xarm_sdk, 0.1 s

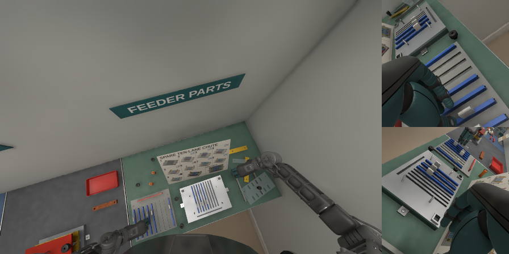R 251 -296 142, 0 0 -100, -38 93 0, 42, tips 15 19 124, 21 75 125, 4 76 125, -12 76 122. L -44 279 65, -3 9 -100, -30 95 10, 12, tips 15 -33 124, 21 -60 125, 4 -60 125, -13 -61 122. Base. Head 0 69. Camera 216 0 992, 36 0 -93, 0 -100 0
right.set_servo_cartesian([250.8, -296.5, 142.4, -179.8, 0.0, -157.8])
right.set_gripper_position(370)
right.move_thumb(14.6, 18.6, 124.3)
right.move_index(21.0, 75.4, 125.5)
right.move_middle(4.0, 75.5, 125.0)
right.move_ring(-12.4, 76.0, 121.8)
left.set_servo_cartesian([-44.1, 279.3, 65.0, 174.3, 0.1, -162.4])
left.set_gripper_position(104)
left.move_thumb(15.0, -33.4, 124.3)
left.move_index(21.3, -59.8, 125.4)
left.move_middle(3.7, -60.5, 125.5)
left.move_ring(-12.5, -60.9, 121.7)
base.move(0.0, 0.0, 0.0)
head.move(0.0, 68.8)

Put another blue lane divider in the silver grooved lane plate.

right.set_servo_cartesian([250.6, -296.6, 142.3, -179.8, 0.0, -157.8])
right.move_thumb(15.3, 18.4, 123.7)
right.move_index(21.0, 75.5, 124.9)
right.move_middle(4.0, 75.7, 125.0)
right.move_ring(-12.5, 75.9, 121.7)
left.set_servo_cartesian([-50.1, 276.3, 61.0, 174.3, 0.1, -162.3])
left.move_thumb(15.1, -33.2, 124.3)
left.move_middle(3.7, -60.7, 125.7)
left.move_ring(-12.5, -61.3, 121.6)
base.move(-0.1, 0.2, 0.0)
head.move(0.1, 68.6)
